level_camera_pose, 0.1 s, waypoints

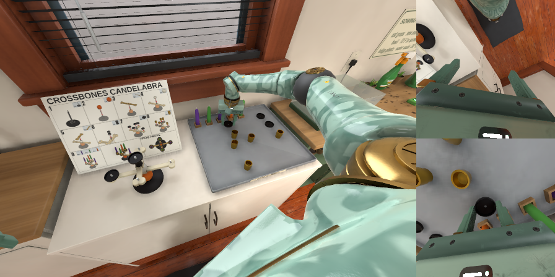R 102 513 574, -1 100 1, -100 -1 3, 45. L -349 290 -12, 0 100 0, -45 0 -89, 110. Base. Head -37 48. Camera 552, 0 74 67, 100 0 0
R525628393499600501400499503045 L413572247500600500455500411110 B500500500 E500500

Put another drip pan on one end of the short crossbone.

R523623391499600501400499492039 L413572247501600500455500411110 B501500500
